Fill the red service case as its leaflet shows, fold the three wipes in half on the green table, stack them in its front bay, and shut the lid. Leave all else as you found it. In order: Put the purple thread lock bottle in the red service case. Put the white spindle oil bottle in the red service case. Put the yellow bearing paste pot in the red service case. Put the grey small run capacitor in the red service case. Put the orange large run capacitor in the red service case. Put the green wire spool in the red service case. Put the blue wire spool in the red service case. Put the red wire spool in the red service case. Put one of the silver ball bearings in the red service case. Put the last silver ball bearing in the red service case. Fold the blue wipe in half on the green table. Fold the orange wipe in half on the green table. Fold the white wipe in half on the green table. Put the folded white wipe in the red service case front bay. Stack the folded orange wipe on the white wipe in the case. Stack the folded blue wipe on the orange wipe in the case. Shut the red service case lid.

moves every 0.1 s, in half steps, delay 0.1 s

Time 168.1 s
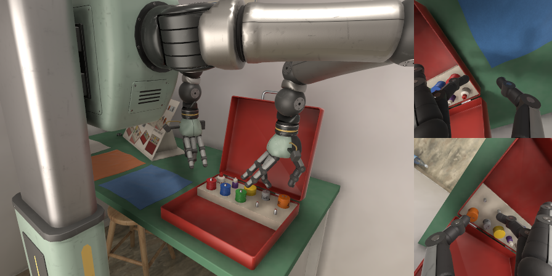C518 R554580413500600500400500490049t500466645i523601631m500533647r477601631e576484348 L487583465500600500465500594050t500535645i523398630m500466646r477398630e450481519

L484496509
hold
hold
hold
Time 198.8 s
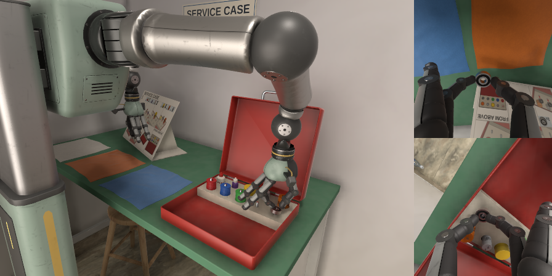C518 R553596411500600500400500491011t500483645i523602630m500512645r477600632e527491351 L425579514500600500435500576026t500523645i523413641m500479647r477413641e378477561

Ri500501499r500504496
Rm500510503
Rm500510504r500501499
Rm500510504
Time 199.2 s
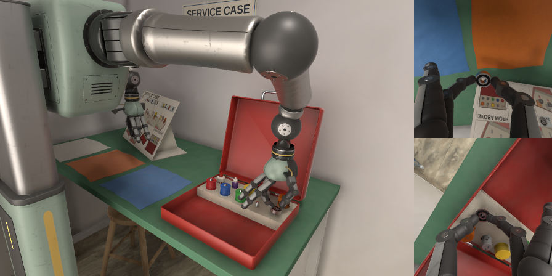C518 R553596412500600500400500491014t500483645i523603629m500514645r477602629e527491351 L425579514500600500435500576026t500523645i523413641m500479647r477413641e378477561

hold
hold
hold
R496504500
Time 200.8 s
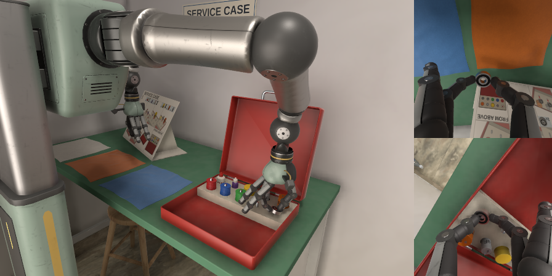C518 R552599412500600500400500491016t500484644i523596634m500518646r477596634e528491352 L425579514500600500435500576026t500523645i523413641m500479647r477413641e378477561

Rt500510496i500493505r500493505
Rm500482493
hold
Rt500509496i500498501r500498501
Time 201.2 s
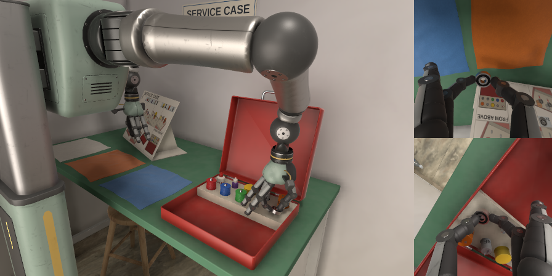C518 R552599412500600500400500491016t500484644i523588641m500517646r477588641e528491352 L425579514500600500435500576026t500523645i523413641m500479647r477413641e378477561

Rt500510496i500498501r500498501
R499498498i500497501m500481493r500497502
R499490498t500511496i500497502m500480493r500497502
R499482498t500512495i500496502m500480492
R500478500i500496502m500481492r500499500
R503482503t500496502i500513491m500501501r500513490
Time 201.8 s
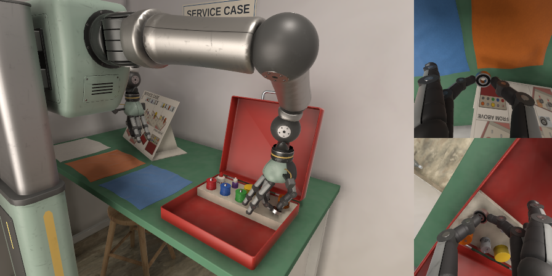C518 R552597411499600500400499491000t500492641i523583643m500510644r477585643e527491351 L425579514500600500435500576026t500523645i523413641m500479647r477413641e378477561

R510490502m500506503r500515489
Ri500513491r500513491
Ri500510492m500504501r500509493
hold
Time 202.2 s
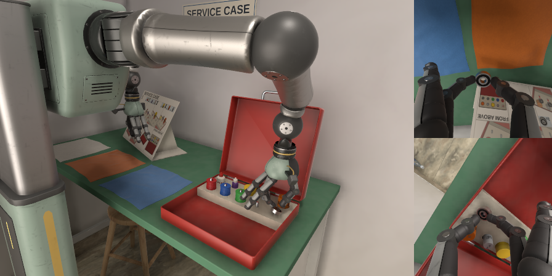C518 R554596412500600500400500491012t500485645i523597634m500514646r477599632e527491351 L425579514500600500435500576026t500523645i523413641m500479647r477413641e378477561

hold
Rt500499500i500501499
hold
Rm500502501
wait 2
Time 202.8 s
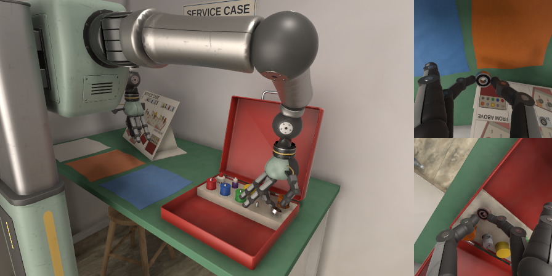C518 R553596412500600500400500491014t500483645i523602629m500515646r477601630e527491351 L425579514500600500435500576026t500523645i523413641m500479647r477413641e378477561

R502498499
R506498499
R504500500
R500504500m500500499
R496504500m500499500
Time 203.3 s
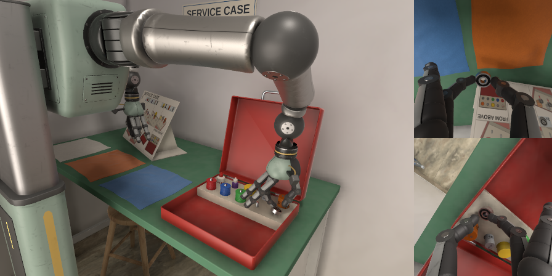C518 R555596412500600500400500491015t500483645i523602629m500516647r477601630e528491352 L425579514500600500435500576026t500523645i523413641m500479647r477413641e378477561

R493504499
R493506499m500501501
R495508498m500503501
R495510498m500505502
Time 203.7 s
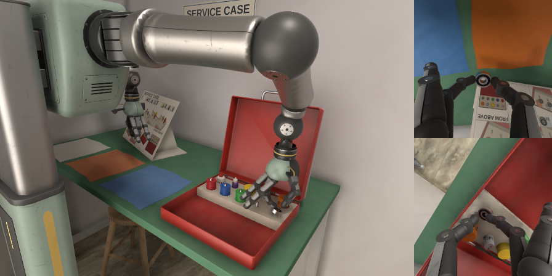C518 R554597412500600500400500491011t500483645i523602629m500511645r477601630e528491352 L425579514500600500435500576026t500523645i523413641m500479647r477413641e378477561

R494510496m500506503
R494512496m500508504
R494514496m500510504
Rm500512505
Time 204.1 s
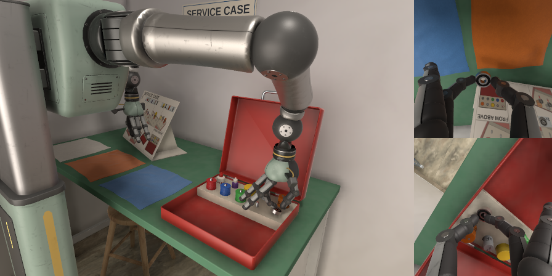C518 R553598412500600500400500491008t500483645i523602629m500509643r477601630e528491352 L425579514500600500435500576026t500523645i523413641m500479647r477413641e378477561

Rm500514506
Rm500515507
Rm500516507
Rm500516506
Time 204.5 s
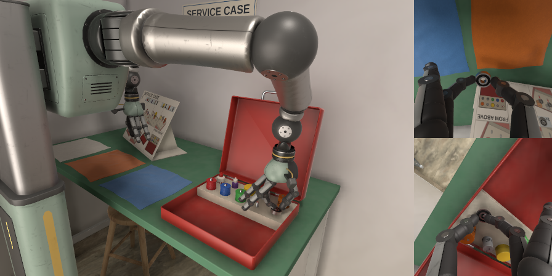C518 R553598412500600501400500491011t500483645i523602629m500511645r477601630e528491352 L425579514500600500435500576026t500523645i523413641m500479647r477413641e378477561

R497508497m500515505
Rm500512504
hold
Rm500507502
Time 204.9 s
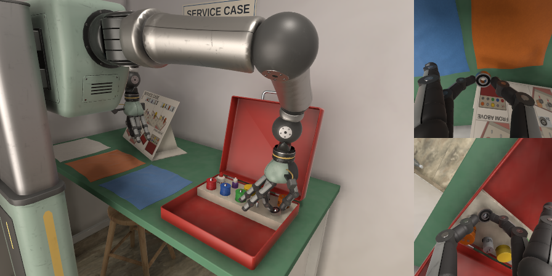C518 R553598412500600501400500491020t500483645i523602629m500520648r477601630e528491352 L425579514500600500435500576026t500523645i523413641m500479647r477413641e378477561

Rm500495499
Rm500492498
Rm500490497
Rt500498499m500493496
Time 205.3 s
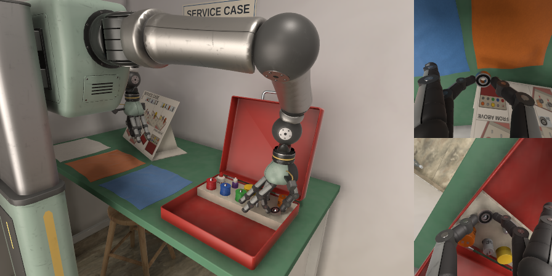C518 R553599412500600500400500491026t500482645i523602629m500525650r477601630e528491352 L425579514500600500435500576026t500523645i523413641m500479647r477413641e378477561

Rt500494499m500497496
Rt500490499m500502497
Rm500505498
Rt500495500m500505500
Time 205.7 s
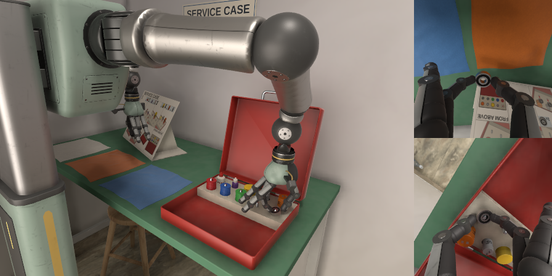C518 R553599412500600500400500491027t500477645i523602629m500521646r477601630e528491352 L425579514500600500435500576026t500523645i523413641m500479647r477413641e378477561

Rm500503501
R498494501
R498486501m500501501
R497476499
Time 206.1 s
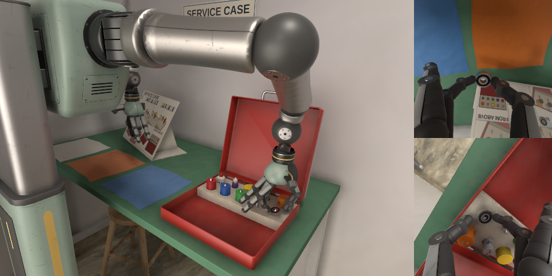C518 R553599412500600500400500491036t500472645i523602629m500526646r477601630e528491352 L425579514500600500435500576026t500523645i523413641m500479647r477413641e378477561

R497464499
R498456501
R496460502
R496470500
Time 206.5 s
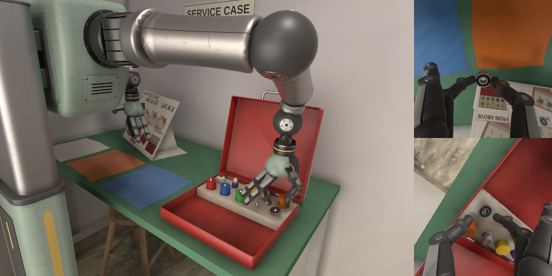C518 R553592412500600500400500491037t500472645i523602629m500526646r477601630e526491350 L425579514500600500435500576026t500523645i523413641m500479647r477413641e378477561

hold
R498496501
hold
hold
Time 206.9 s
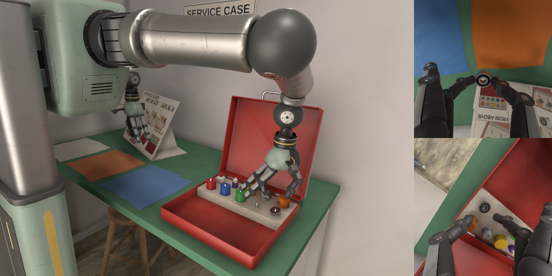C518 R553589412500600500400500491037t500472645i523602629m500526646r477601630e526491349 L425579514500600500435500576026t500523645i523413641m500479647r477413641e378477561

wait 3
R497498499
hold
Rt500499501i500499500m500501500r500501499
Rt500489504i500494505m500510503r500495504
Rt500473505i500485511m500527504r500487509
Rt500461501i500477514m500535501r500479513
